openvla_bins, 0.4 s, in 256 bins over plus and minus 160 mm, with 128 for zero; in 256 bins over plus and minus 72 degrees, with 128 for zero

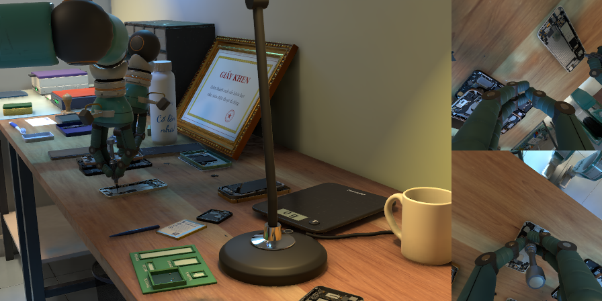R -218 36 1237, 3 97 25, -88 -10 47, 3, tips 0 -9 145, 12 9 146, -12 13 145. L -224 0 1384, -18 98 1, -34 -5 -94, 0, tips 0 6 145, 12 -4 146, -12 -3 146. Base. Camera 391, -2 -97 -25

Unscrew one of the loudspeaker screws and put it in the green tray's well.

128 125 128 128 128 128 0 128 124 130 128 131 130 128 131 130 128 128 128 128 128 128 0 128 128 128 128 128 128 128 128 128 128 128 128
